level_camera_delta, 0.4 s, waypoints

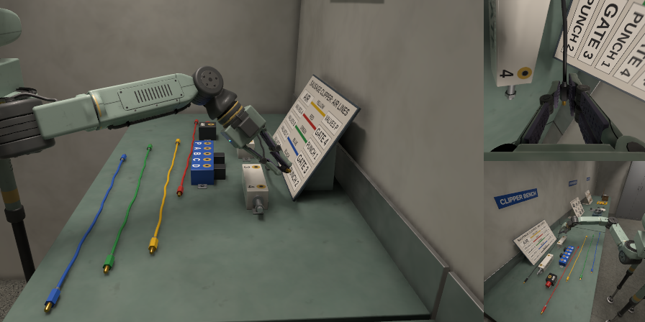R 92 347 829, 70 71 -7, 67 -62 41, 14. Base. Camera 452, 1 38 93, 100 -2 0

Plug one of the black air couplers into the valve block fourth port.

R460500520491461463486 B500500500
